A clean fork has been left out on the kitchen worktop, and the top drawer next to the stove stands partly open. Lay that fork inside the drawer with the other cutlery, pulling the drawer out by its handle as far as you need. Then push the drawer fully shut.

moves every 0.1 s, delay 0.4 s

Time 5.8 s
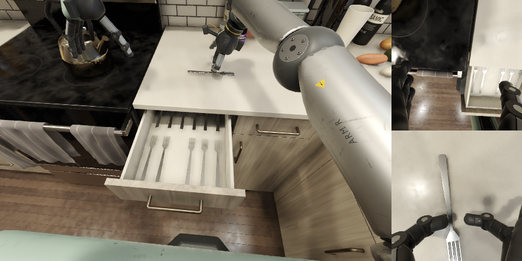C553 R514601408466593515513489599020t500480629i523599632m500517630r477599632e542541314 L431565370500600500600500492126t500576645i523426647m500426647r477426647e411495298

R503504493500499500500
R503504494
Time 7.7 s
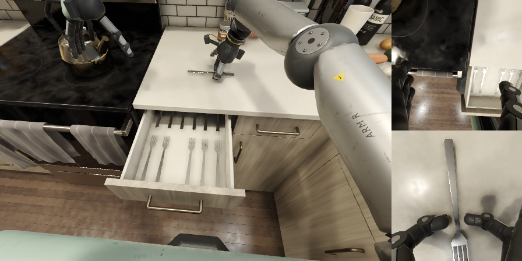C552 R515608405466593514512490599018t500481629i523599632m500517631r477599632e547540315 L431565370500600500600500492126t500576645i523426647m500426647r477426647e411495298

R501501497i500497503m500496498r500496503
Rt500503499i500496503r500497502
Ri500496503m500498500r500498502
Rt500502500m500498500r500498502
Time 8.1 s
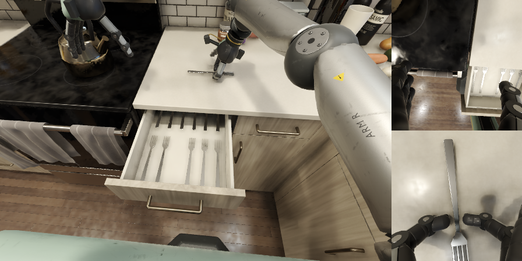C553 R516608405466593514512490599015t500482628i523599633m500515630r477599633e547540314 L431565370500600500600500492126t500576645i523426647m500426647r477426647e411495298

Rt500502500i500499500m500498500
Rt500502500m500498500r500497502
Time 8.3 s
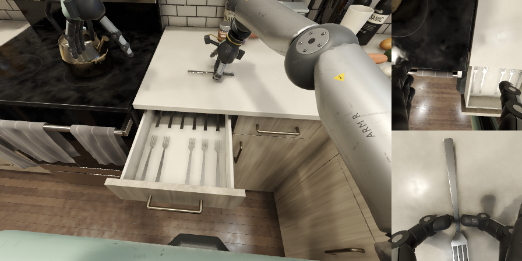C552 R516608406466593514512489599010t500484628i523597634m500512629r477595636e547540315 L431565370500600500600500492126t500576645i523426647m500426647r477426647e411495298

Rt500502500
Rt500503499i500503498m500497499
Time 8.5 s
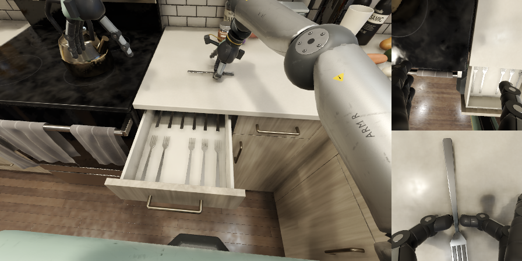C552 R516608406466593515512489599008t500485627i523592638m500511628r477594636e547540315 L431565370500600500600500492126t500576645i523426647m500426647r477426647e411495298

hold
Rt500503499m500496498
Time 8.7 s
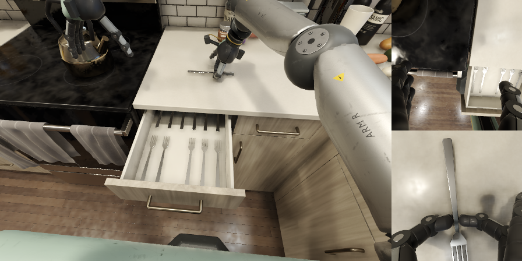C552 R516608406466593515512489599007t500486628i523590639m500511629r477594636e547540315 L431565370500600500600500492126t500576645i523426647m500426647r477426647e411495298

hold
R500498495
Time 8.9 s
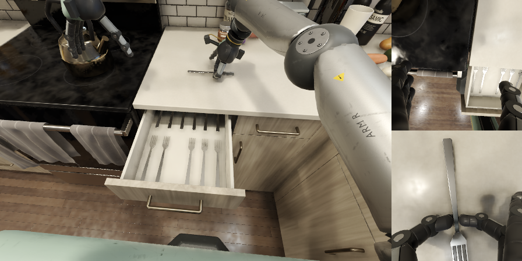C552 R516608406466593515512489599007t500486628i523587641m500510629r477593637e547540315 L431565370500600500600500492126t500576645i523426647m500426647r477426647e411495298

R499491493
R498483491499499501500
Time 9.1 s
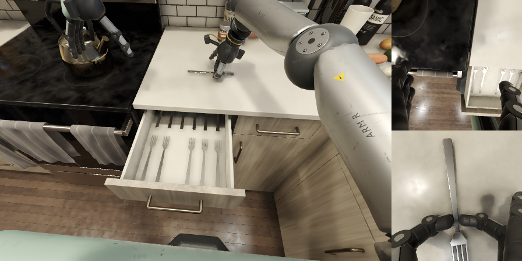C552 R516608406466593515512489599007t500486628i523588641m500511629r477593637e547540315 L431565370500600500600500492126t500576645i523426647m500426647r477426647e411495298

R498476489t500502499m500497499
R496475484500498500500i500504497r500504497
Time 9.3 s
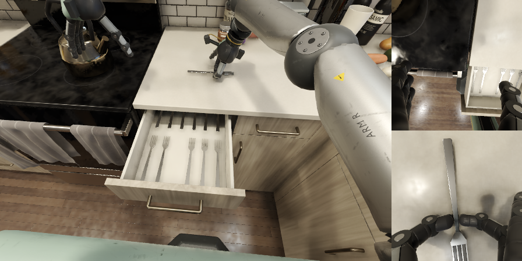C552 R516608406466593515512489599007t500486628i523589640m500511629r477593637e547540315 L431565370500600500600500492126t500576645i523426647m500426647r477426647e411495298

R493475478500494500500i500505496m500498499r500506496
R490480473500489500500t500501500
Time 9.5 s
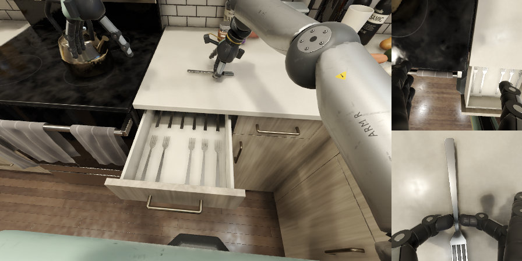C553 R515606405466593514511489599006t500486628i523589640m500511629r477590639e548539314 L431565370500600500600500492126t500576645i523426647m500426647r477426647e411495298

R488488470501485499500i500505496r500506496
R486494468501483499500
